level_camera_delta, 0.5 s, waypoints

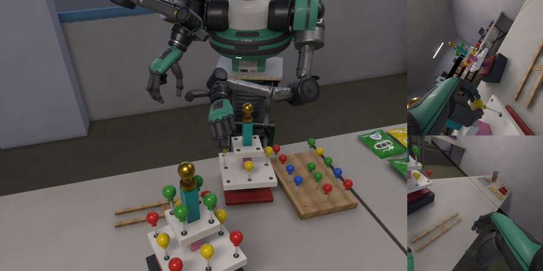R -126 431 859, 5 100 -7, -84 0 -54, 45, tips 15 17 125, 23 77 125, 7 77 125, -10 41 66, -22 39 59. L 30 573 794, 25 87 -42, 22 38 90, 18, tips 15 -30 124, 24 -63 125, 7 -63 125, -10 -43 56, -22 -42 51. Base. Camera 754, -3 56 83, 100 6 0

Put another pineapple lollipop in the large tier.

R500500500500500500499t500500500i500500500m500500500r500500500l500500500 L504502496500500500485t501486496i499506498m500508497r500500500l501501501 B500500500
